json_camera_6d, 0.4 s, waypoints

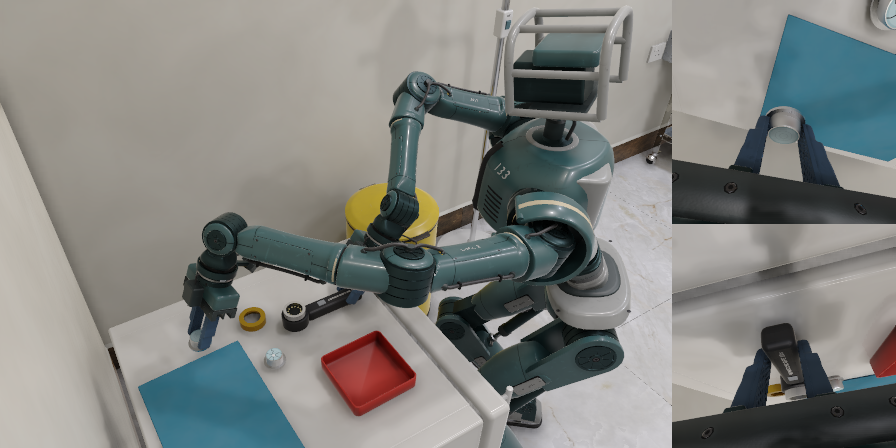R 25 141 1216, -48 82 30, 48 54 -69, 30. L -244 199 1053, -30 88 38, 59 48 -65, 31. Base. Camera 892, -3 -78 -62
{"right": {"position": [0.025, 0.141, 1.216], "rotation": [0.731, 0.186, 0.656, 0.484, 0.535, -0.692], "gripper": 0.030}, "left": {"position": [-0.244, 0.199, 1.053], "rotation": [0.752, -0.033, 0.659, 0.589, 0.482, -0.648], "gripper": 0.031}, "base": [0.000, 0.000, 0.000]}

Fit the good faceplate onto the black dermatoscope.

{"right": {"position": [0.025, 0.141, 1.216], "rotation": [0.732, 0.185, 0.656, 0.484, 0.536, -0.692], "gripper": 0.016}, "left": {"position": [-0.176, 0.159, 1.080], "rotation": [0.448, -0.187, 0.875, 0.880, 0.269, -0.393], "gripper": 0.023}, "base": [0.000, 0.000, 0.000]}
